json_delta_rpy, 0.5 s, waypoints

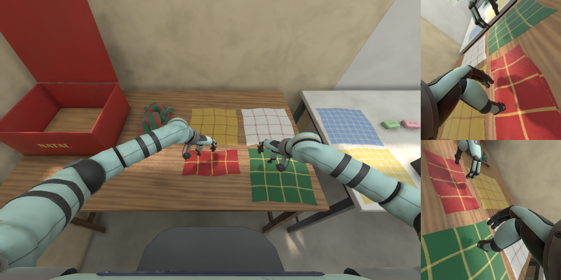R 437 -219 892, 0 0 -100, 87 49 0, 39, tips 13 14 105, 18 66 105, 3 66 105. L 485 18 850, 0 1 -100, -40 91 0, 49, tips 12 -9 104, 17 -70 106, 3 -70 105. Base. Head 0 51. Camera 85 -1 1475, 60 0 -80, 0 -100 0

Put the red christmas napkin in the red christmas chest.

{"right": {"position": {"x": 0.4, "y": -0.2, "z": -0.3}, "rotation": {"roll": 0.0, "pitch": 0.2, "yaw": -0.1}, "thumb": {"thumb_x": 0.1, "thumb_y": -0.2, "thumb_z": 0.0}, "index": {"index_x": 0.0, "index_y": 0.1, "index_z": 0.0}, "middle": {"middle_x": 0.0, "middle_y": 0.1, "middle_z": 0.0}}, "left": {"position": {"x": -18.3, "y": -23.2, "z": -0.9}, "rotation": {"roll": -0.3, "pitch": 0.0, "yaw": -23.0}, "thumb": {"thumb_x": 0.0, "thumb_y": 0.1, "thumb_z": 0.0}, "index": {"index_x": 0.0, "index_y": -0.2, "index_z": 0.0}, "middle": {"middle_x": 0.0, "middle_y": -0.1, "middle_z": 0.0}}, "base": {"forward": 0.0, "left": -0.1, "turn_left": 0.0}}
